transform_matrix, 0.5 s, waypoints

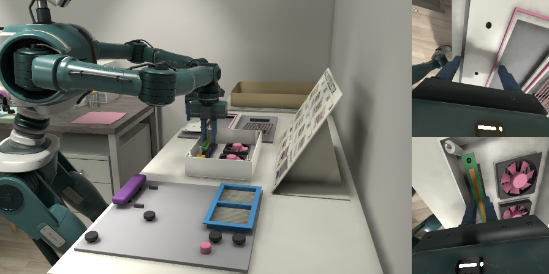R 498 -65 62, -1 0 -100, 94 -35 -1, 19. L 507 276 33, -1 0 -100, 94 -35 -1, 86. Base. Camera 345 -1228 462, 12 94 -32, 99 -13 -2
right matrix: 0.349 0.937 -0.006 0.498 0.937 -0.349 0.003 -0.065 0.001 -0.007 -1.000 0.062; gripper: 0.019
left matrix: 0.350 0.937 -0.010 0.507 0.937 -0.350 -0.001 0.276 -0.004 -0.009 -1.000 0.033; gripper: 0.086
base: 0.000 0.000 0.000

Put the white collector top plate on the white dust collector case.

right matrix: 0.349 0.937 -0.005 0.498 0.937 -0.349 0.004 -0.065 0.002 -0.006 -1.000 0.058; gripper: 0.000
left matrix: 0.351 0.936 -0.008 0.507 0.937 -0.351 -0.001 0.276 -0.004 -0.007 -1.000 0.030; gripper: 0.046
